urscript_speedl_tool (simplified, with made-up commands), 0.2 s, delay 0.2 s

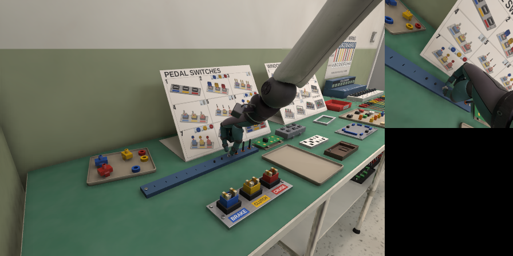R 115 294 570, -4 100 5, -58 -6 81, 1, tips 15 35 124, 16 58 126, 7 43 74, -10 40 66, -21 39 59. Base. Camera 330, 0 36 93, 100 0 0

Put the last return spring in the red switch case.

speedl(in_tool([0.000, -0.003, -0.041, 0.00, 0.00, 0.00]), a=5)
rq_move(254)
set_thumb([0.001, 0.014, 0.001])
set_index([0.001, -0.007, 0.001])
set_middle([0.000, 0.000, -0.005])
set_ring([0.000, 0.000, -0.005])
set_little([0.000, 0.000, -0.005])
set_base([0.000, 0.000, 0.00])
